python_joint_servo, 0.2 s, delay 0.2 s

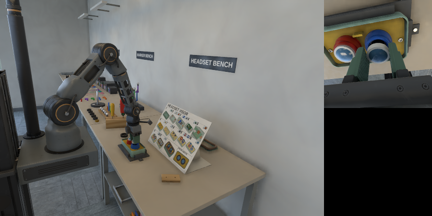R joints -14 36 123 -5 15 18, 435 87 92, 10 0 -99, 1 -100 0, 36. Torso joints 585. Base. Camera 21 -870 610, 50 81 -29, 86 -51 5
arm.servo_j([-0.238, 0.629, 2.149, -0.086, 0.266, 0.309])
arm.gripper.move(0.036)
torso.move(0.585)
base.move(0.000, 0.000, 0.000)

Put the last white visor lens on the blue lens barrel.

arm.servo_j([-0.237, 0.652, 2.142, -0.088, 0.249, 0.301])
arm.gripper.move(0.032)
